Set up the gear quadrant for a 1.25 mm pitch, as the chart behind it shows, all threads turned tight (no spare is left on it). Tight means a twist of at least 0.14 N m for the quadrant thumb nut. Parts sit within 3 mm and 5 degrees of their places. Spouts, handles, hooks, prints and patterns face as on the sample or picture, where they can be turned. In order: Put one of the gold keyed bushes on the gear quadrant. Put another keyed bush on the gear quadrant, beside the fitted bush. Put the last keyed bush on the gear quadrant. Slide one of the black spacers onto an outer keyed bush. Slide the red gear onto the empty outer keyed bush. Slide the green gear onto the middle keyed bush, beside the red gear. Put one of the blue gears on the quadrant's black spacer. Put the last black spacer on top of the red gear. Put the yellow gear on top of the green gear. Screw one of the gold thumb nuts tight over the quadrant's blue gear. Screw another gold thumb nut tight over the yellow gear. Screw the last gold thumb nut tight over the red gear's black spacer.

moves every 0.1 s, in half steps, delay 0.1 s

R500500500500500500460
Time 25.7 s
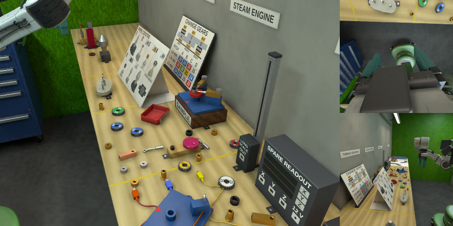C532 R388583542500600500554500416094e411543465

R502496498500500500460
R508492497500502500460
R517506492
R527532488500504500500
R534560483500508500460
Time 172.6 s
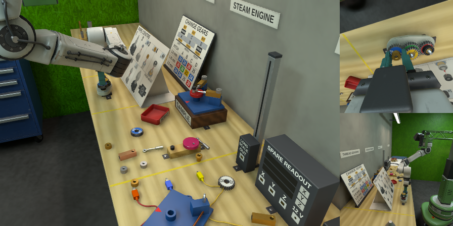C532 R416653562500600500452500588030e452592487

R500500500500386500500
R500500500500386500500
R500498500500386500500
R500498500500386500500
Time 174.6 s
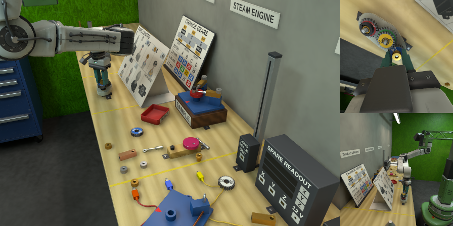C532 R417653562500600500590500456030e456577492

R500500500
hold
hold
hold
hold
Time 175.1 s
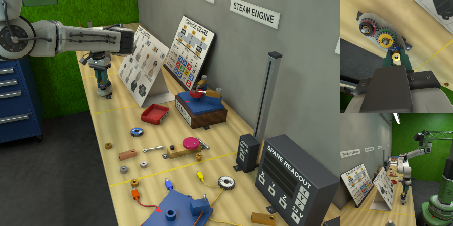C532 R417653562500600500590500456024e456577492

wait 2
R498498500500546500500e499508496
R498498500500592500500
R498500500500614500500
R498500500500616500500
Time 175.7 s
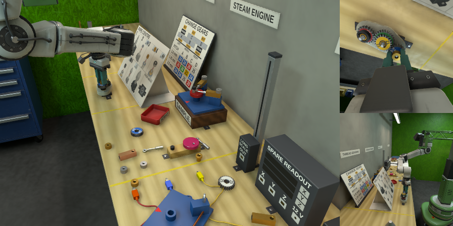C532 R417653562500600500564500423024e456579491

R498500500500616500500e497518494
R498500500500616500500
R498500500500616500500
R498500500500614500500
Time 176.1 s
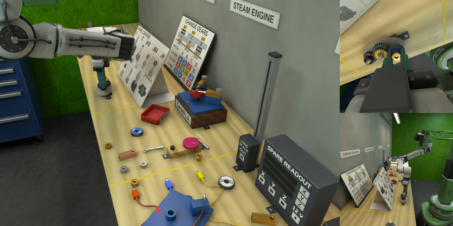C532 R417653562500600500485500401024e455582490

R498500500500614500500
R498500500500616500500e493522493
R498500500500616500500
R498500502500616500500
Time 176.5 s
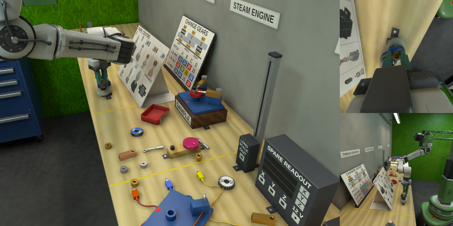C532 R417653562500600500417500445024e454586489

R498500502500616500500
R498500502500616500500
R498500502502616500500
R500500502502616500500e491524493
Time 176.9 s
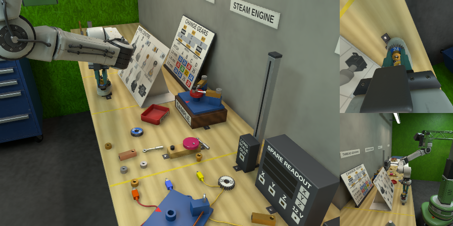C532 R417653562500600500403500525024e453589488

R500500502500616500500
R500500502500616500500
R500500502500616500500
R500500502500616500500
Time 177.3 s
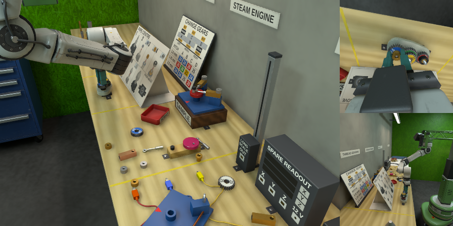C532 R416653562500600500454500589024e451593487

R500500500500616500500e487526494
R500500500500616500500
R500500500500616500500
R500500500500608500510
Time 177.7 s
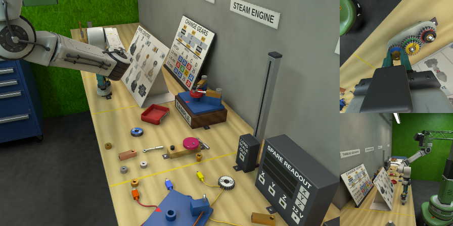C532 R416653562500600500525500597024e449597486

R500500500500568500506
hold
R500500500500504500500
hold
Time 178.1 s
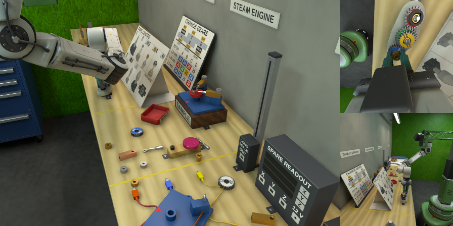C532 R416653562500600500570500572024e447600485

hold
hold
hold
R500498500500452500500
R500498500500406500500
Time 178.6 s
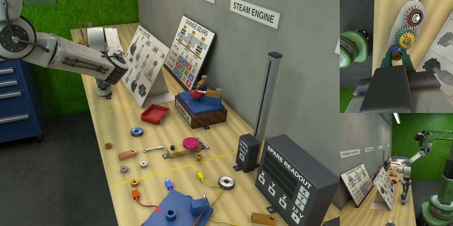C532 R416653562500600500567500574030e447600485

R500498500500388500500e511482505
R500500500500386500500
R500500498500386500500
R500498498500386500500
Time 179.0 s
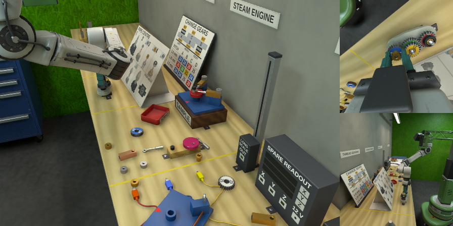C532 R416653562500600500482500598030e450595487

R500498500500386500500
R500500500500386500500
R500500500500386500500
R500498500500386500500e507486503
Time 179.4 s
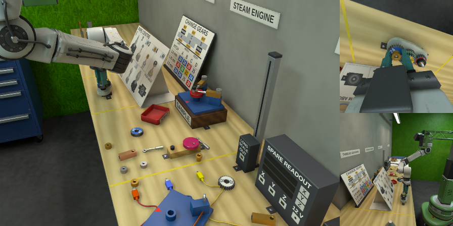C532 R416653562500600500415500552030e453589488

R500498500500386500500
R500500500500386500500
R500500500500386502500
R500500500500386502500
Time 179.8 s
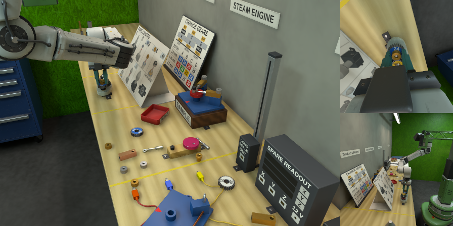C532 R416653562500600500402500482030e454587489

R500498500500386500500
R500498498500384500500
R500498500500384500500e502490502
R500500500500386500500
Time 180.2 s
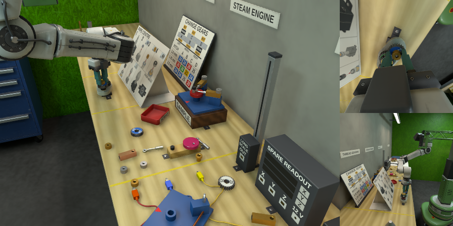C532 R417653562500600500457500410030e455583490

R498500500500386500500
R500500500500386500500
R500498500500386500500
R500498498500386500500
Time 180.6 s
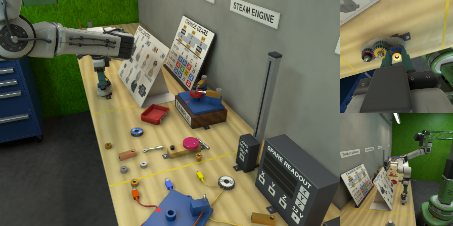C532 R417653562500600500538500407030e455579491

R500498500500386500500
R500500500500392500500e500496502
R500500500500432500500
R500500498500474500500
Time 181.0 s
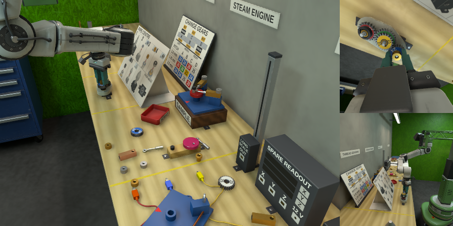C532 R416653562500600500589500454030e456578491

hold
R500498500500500500486
hold
hold
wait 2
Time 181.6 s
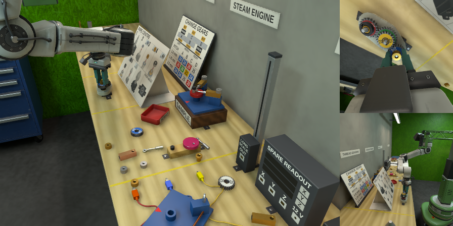C532 R417653562500600500590500456025e456578491

hold
hold
hold
R498500500500544500490
R498500500500588500500
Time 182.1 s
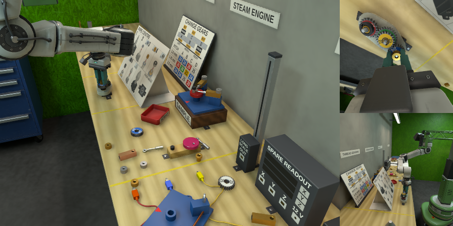C532 R417653562500600500584500446024e456578491

R498500500500606500500
R500500500500606500500
R500500500500606500500
R498500500500606500500e497518494
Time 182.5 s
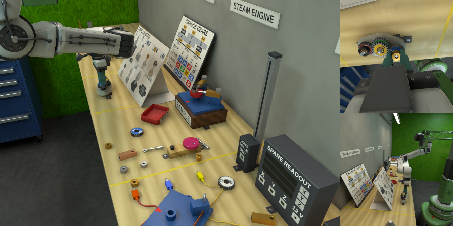C532 R417653562500600500522500403024e456580491

R498500500500606500500
R498500500500608500500
R498500500500608500500
R498500500500606500500
